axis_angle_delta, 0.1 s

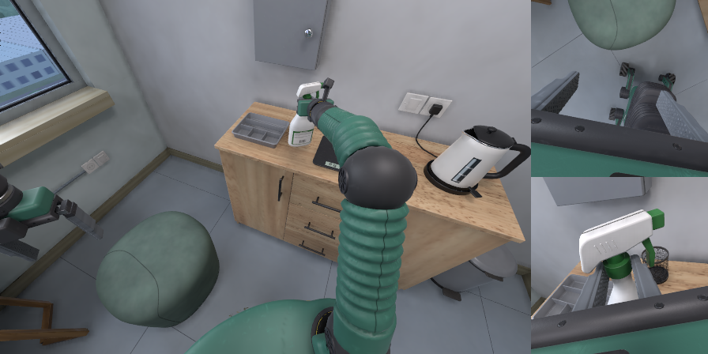R 722 -460 1064, 90 -32 -31, -33 -94 0, 32. L 440 292 1038, 0 0 -100, 0 -100 0, 110. Base. Head -23 49. Camera 108 -32 1458, 61 -26 -75, -39 -92 0

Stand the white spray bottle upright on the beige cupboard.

right position: 0.5 0.1 -2.2; rotation: 0.56 -0.83 0.00 0.1; gripper: 2.3
left position: -0.2 0.1 0.1; rotation: -0.83 -0.55 0.06 0.1
base: 0.0 0.0 0.0
